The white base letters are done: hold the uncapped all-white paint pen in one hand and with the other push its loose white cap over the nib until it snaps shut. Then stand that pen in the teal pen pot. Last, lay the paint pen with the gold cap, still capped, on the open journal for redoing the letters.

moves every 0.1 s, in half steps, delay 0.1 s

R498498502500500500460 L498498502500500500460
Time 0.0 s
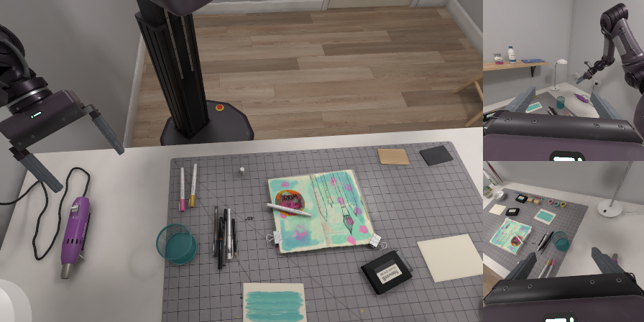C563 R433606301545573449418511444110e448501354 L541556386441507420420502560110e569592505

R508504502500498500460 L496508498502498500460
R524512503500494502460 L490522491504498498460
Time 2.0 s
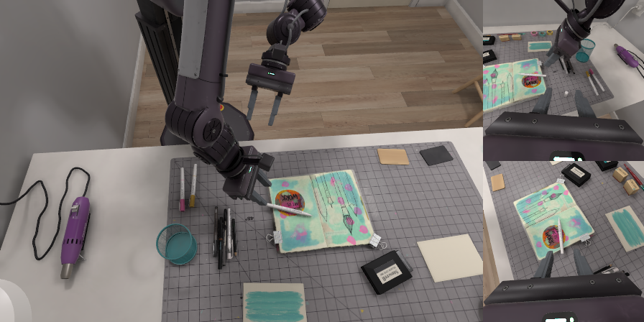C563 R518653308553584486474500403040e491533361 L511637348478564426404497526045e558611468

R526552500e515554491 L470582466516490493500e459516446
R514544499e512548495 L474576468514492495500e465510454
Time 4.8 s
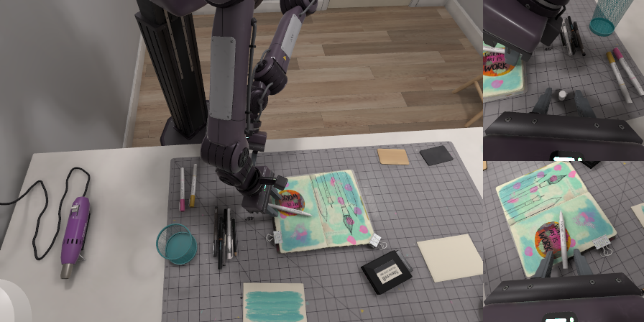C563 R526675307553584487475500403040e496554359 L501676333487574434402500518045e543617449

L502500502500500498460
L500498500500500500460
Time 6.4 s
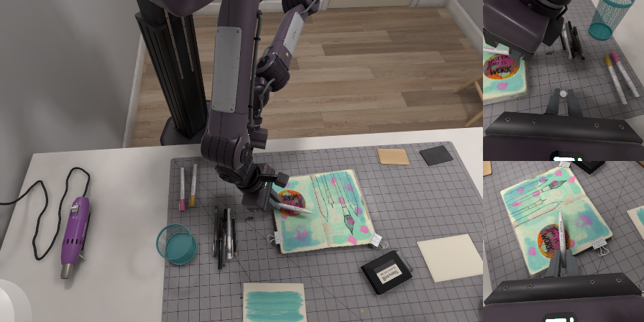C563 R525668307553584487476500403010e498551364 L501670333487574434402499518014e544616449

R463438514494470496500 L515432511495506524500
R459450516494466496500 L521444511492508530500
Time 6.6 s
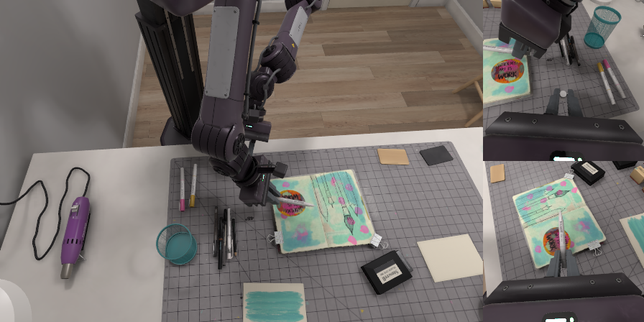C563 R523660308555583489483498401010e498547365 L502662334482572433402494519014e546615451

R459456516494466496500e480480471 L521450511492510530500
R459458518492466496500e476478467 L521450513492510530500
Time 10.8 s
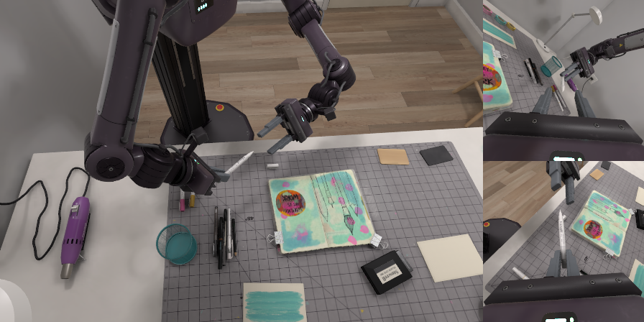C563 R490650319558577527564478427010e470543347 L515645339424511436448429548045e552636458

hold
hold
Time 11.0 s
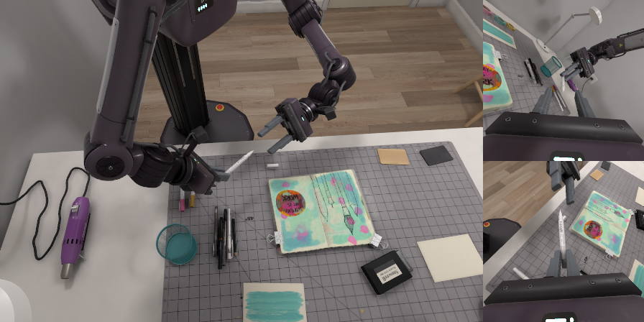C563 R490650320558577527564478427010e470542347 L515645339424511436448430549045e552636458

L500500502498504496484
L502502504497508490500
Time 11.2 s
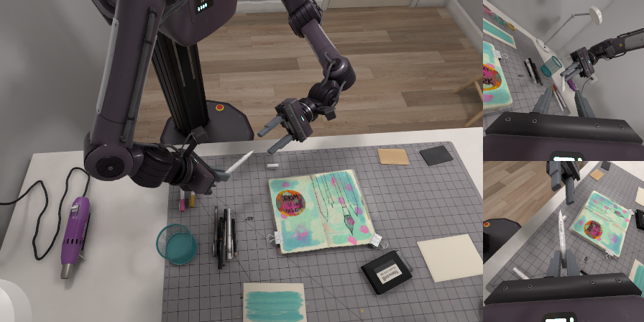C563 R490650320558577527564478427010e470542347 L515645339424512436448429548045e552636458

L504504504495514484500
L506506504493518480500
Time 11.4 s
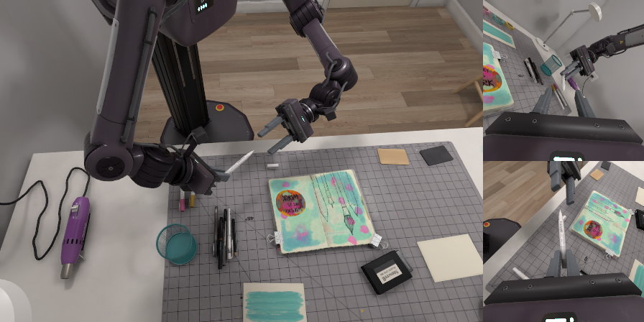C563 R490650319558577527564478427010e470542347 L516645339423514438447432551045e553634457

L508506504491522477500
L510508505491524475500
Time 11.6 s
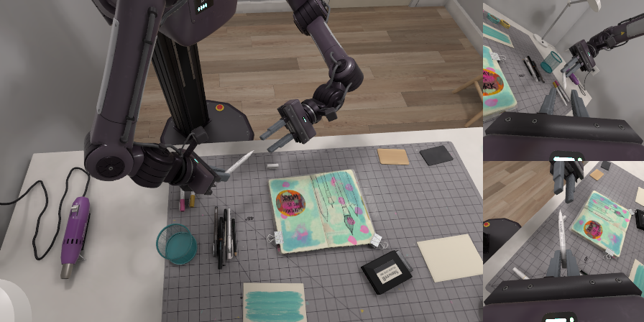C563 R490650320558577527564478427010e470543347 L516646339420518443446437556029e556630453

L510508505494522474500
L510510505494522474500
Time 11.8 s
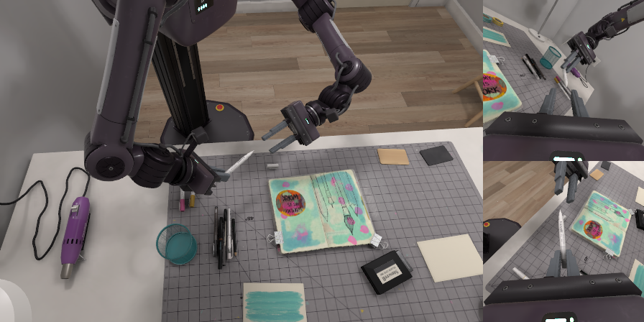C563 R490650319558577527564478427010e470543347 L517647340417524450446444563029e558623448

L510510505492524473500
L510508505492524473500
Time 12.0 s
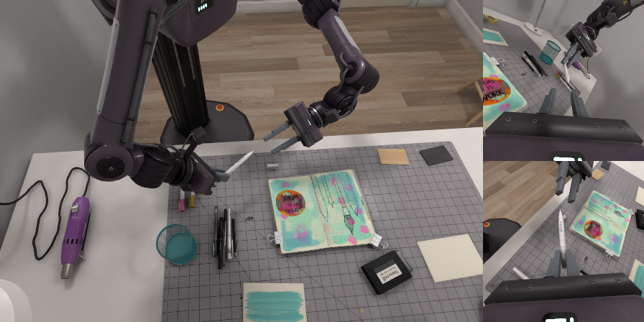C563 R490650320558577527564478427010e470542347 L519649340415533458447453571029e559613441

L510508507492522473500e497430454
L510508507494522474500e490430457
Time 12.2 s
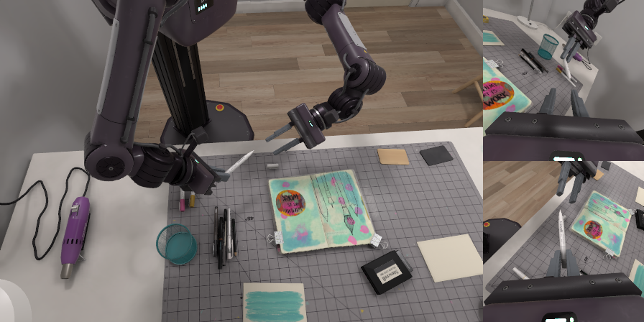C563 R490650320558577527564478427010e470542347 L520650340415538463449459576029e559610438

L512508507494524474500e481428455
L512508505492524473500e478434459
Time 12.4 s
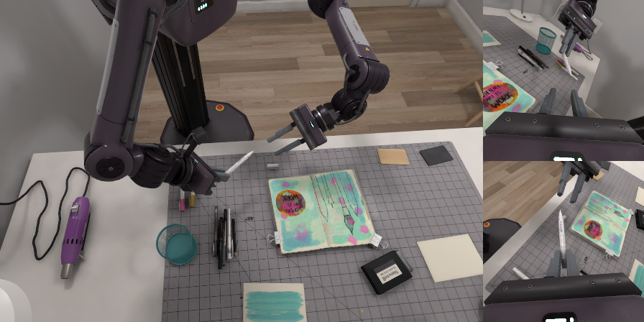C563 R490650320558577527564478427010e470542347 L522651340417547471453468582029e558598432

L512510505492522473500e476446463
L512512505492522473500e468458462
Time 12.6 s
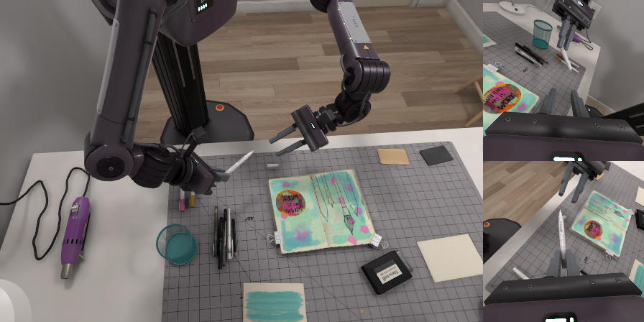C563 R490650319558577527564478427010e470542347 L523652340419553475457474586029e557595430

L512510505492524473500e466460464
L512510505492524473500e468462470
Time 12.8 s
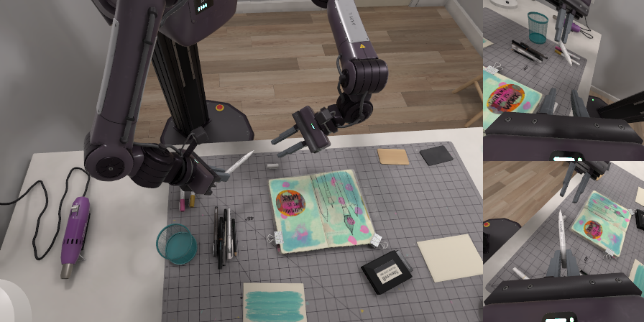C563 R490650320558577527564478427010e470542347 L524653340423560480462481590029e554590427

L512512507494522474500e471468476
L512516507494522474500e475472481
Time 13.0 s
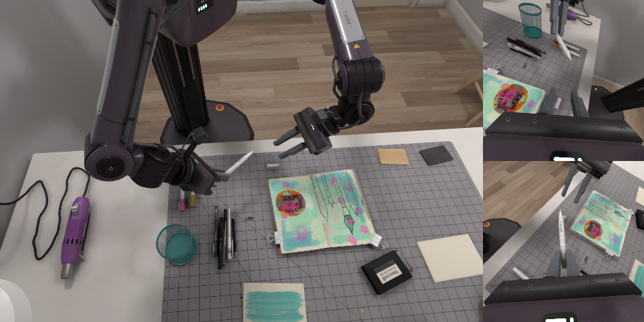C563 R490650319558577527564478427010e470542347 L526655340429569486471488595029e550584423

L510520505492524473500e477476483
L510522503492522473500
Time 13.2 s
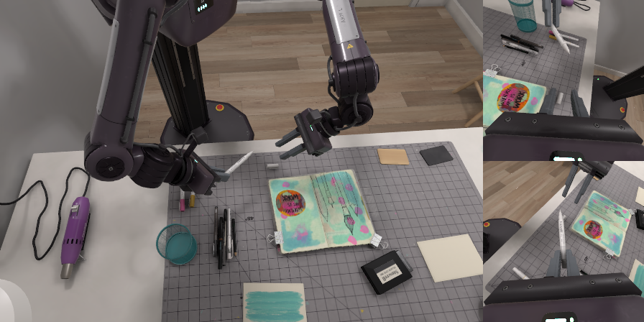C563 R490650320558577527564478427010e470542347 L527656340433574490476492597029e549582422

L504534504493518480500
L496544502495512486500
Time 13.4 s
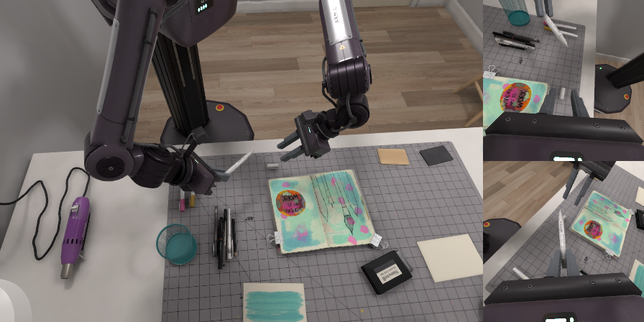C563 R490650320558577527564478427010e470543347 L529659340440580493484497599029e547580421

L490544503498506492500e483518489
L490534503
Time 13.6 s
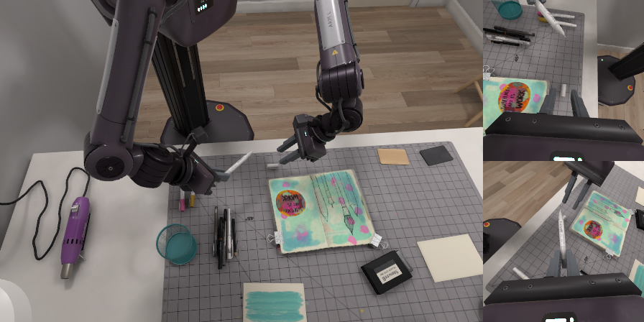C563 R490650320558577527564478427010e470543347 L529664340445583494489500599029e545581419

L494520504
hold
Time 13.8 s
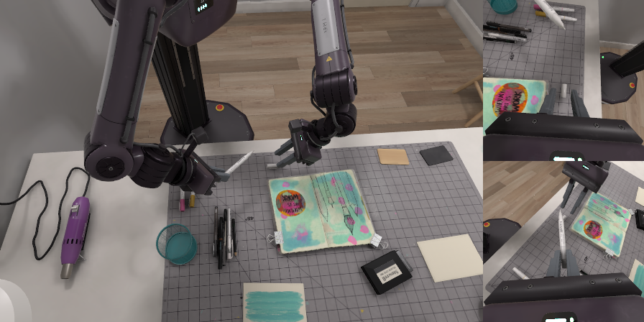C563 R490650319558577527564478427010e470542347 L527669340446584495490500600029e544583419

hold
hold
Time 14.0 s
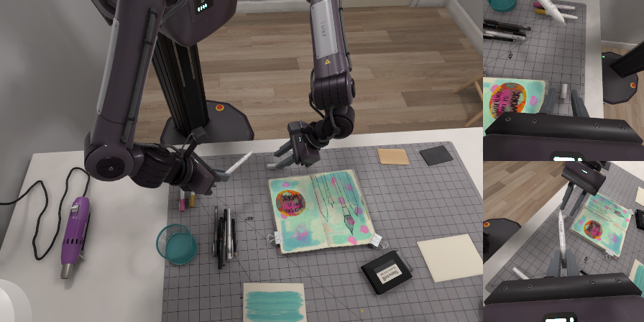C563 R490650320558577527564478427010e470542347 L527669340446584495490500600029e544583419

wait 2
L498498506
hold
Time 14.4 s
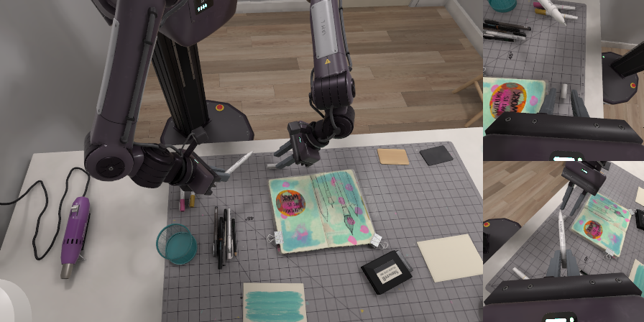C563 R490650319558577527564478427010e470542347 L527669340446584495490500600029e544583419

L500498506
hold
hold
